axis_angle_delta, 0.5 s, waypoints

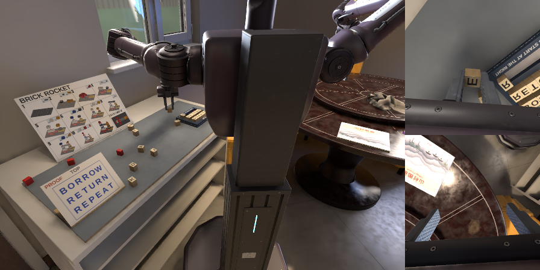R 399 -466 279, 0 0 -100, 0 100 0, 110. L 529 324 86, 0 1 -100, 12 -99 -1, 25. Base. Camera -552 161 582, 84 -2 -53, -3 -100 -1

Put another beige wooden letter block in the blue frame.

right position: 0.0 0.0 0.0
left position: 0.2 -8.2 -0.2; rotation: -0.01 0.00 -1.00 37.5; gripper: 0.0
base: 0.0 0.0 0.0
